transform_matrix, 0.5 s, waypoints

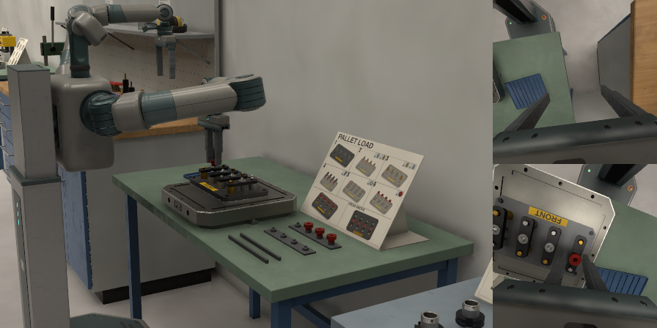R 473 -138 152, 0 0 -100, -19 98 0, 38. L 540 469 394, 0 0 -100, 0 100 0, 128. Base. Camera -513 -2217 703, 46 86 -24, 88 -47 0
right matrix: -0.981 -0.193 0.000 0.473 -0.193 0.981 0.002 -0.138 -0.001 0.002 -1.000 0.152; gripper: 0.038
left matrix: -1.000 -0.001 -0.001 0.540 -0.001 1.000 -0.002 0.469 0.001 -0.002 -1.000 0.394; gripper: 0.128
base: 0.000 0.000 0.000

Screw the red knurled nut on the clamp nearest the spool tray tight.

right matrix: -0.497 -0.868 0.003 0.473 -0.868 0.497 -0.002 -0.137 0.001 -0.004 -1.000 0.151; gripper: 0.000
left matrix: -1.000 -0.001 -0.002 0.540 -0.001 1.000 -0.002 0.469 0.002 -0.002 -1.000 0.393
